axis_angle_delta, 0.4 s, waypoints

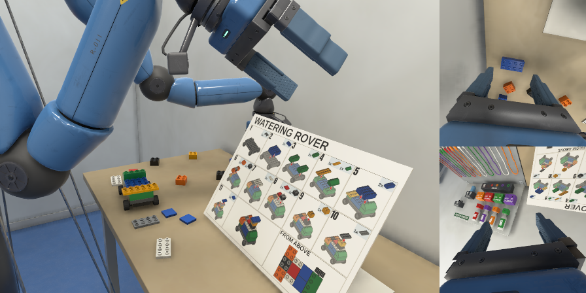R 551 -249 410, 81 -6 -58, -25 86 -44, 94. L 602 311 90, 0 0 -100, -89 -46 0, 79. Base. Camera 432 -645 449, 4 95 -32, 100 -3 3

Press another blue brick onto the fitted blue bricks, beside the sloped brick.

right position: 0.0 0.1 0.0
left position: 0.1 -0.1 -3.1; rotation: -0.04 -1.00 -0.04 0.4
base: 0.0 0.0 0.0
